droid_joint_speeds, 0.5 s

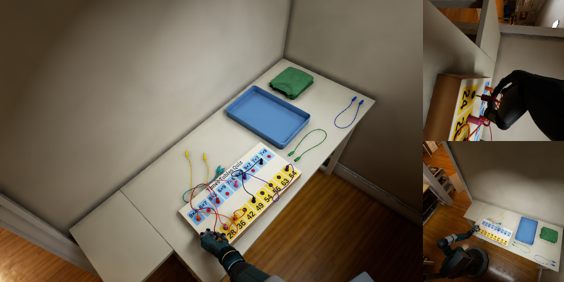R joints 85 7 146 -38 -62, 80 -469 93, -47 -65 -60, 77 -64 8, 1, tips 19 35 107, 20 57 108, 7 45 63. Torso joints 486. Base. Camera 185 -127 1098, -23 -57 -79, -88 46 -8

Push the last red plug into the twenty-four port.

[0.00, 0.07, 0.01, -0.07, 0.00, 1.00, 0.000, 0.000, 0.000, 0.000, 0.000, 0.000, 0.000, 0.000, 0.000, 0.000, 0.000, 0.000, 0.000]
